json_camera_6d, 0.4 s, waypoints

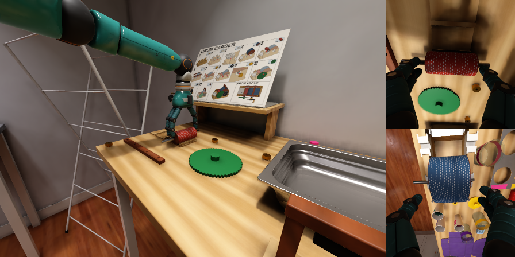R 642 83 -289, 0 95 30, 69 -22 69, 110, tips 0 -64 145, 12 63 147, -12 63 147. L -37 2 552, 0 96 28, 71 -20 68, 114, tips 0 66 146, 12 -65 146, -12 -65 146. Base. Head 46 17. Camera 1083, 0 -96 -30
{"right": {"position": [0.642, 0.083, -0.289], "rotation": [-0.722, -0.207, 0.661, 0.692, -0.222, 0.687], "gripper": 0.110, "thumb": [0.000, -0.064, 0.145], "index": [0.012, 0.063, 0.147], "middle": [-0.012, 0.063, 0.147]}, "left": {"position": [-0.037, 0.002, 0.552], "rotation": [-0.708, -0.197, 0.678, 0.706, -0.200, 0.679], "gripper": 0.114, "thumb": [0.000, 0.066, 0.146], "index": [0.012, -0.065, 0.146], "middle": [-0.012, -0.065, 0.146]}, "base": [0.000, 0.000, 0.000], "head": [0.799, 0.300]}

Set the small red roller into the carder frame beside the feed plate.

{"right": {"position": [0.642, 0.083, -0.289], "rotation": [-0.722, -0.207, 0.660, 0.692, -0.221, 0.687], "gripper": 0.110, "thumb": [0.000, -0.064, 0.145], "index": [0.012, 0.063, 0.147], "middle": [-0.012, 0.063, 0.147]}, "left": {"position": [-0.037, 0.002, 0.552], "rotation": [-0.708, -0.197, 0.678, 0.706, -0.199, 0.679], "gripper": 0.098, "thumb": [0.000, 0.060, 0.146], "index": [0.012, -0.055, 0.146], "middle": [-0.012, -0.055, 0.146]}, "base": [0.000, 0.000, 0.000], "head": [0.798, 0.300]}
